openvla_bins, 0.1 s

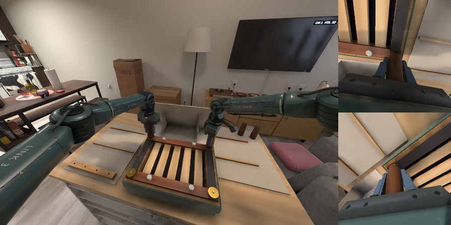R 217 150 592, 0 86 51, -61 41 -68, 36. L -109 106 656, 1 85 52, -95 -16 26, 35. Base. Camera 582, 0 -86 -52

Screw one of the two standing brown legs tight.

128 128 128 128 98 110 118 128 128 128 127 92 106 116 128 128 128
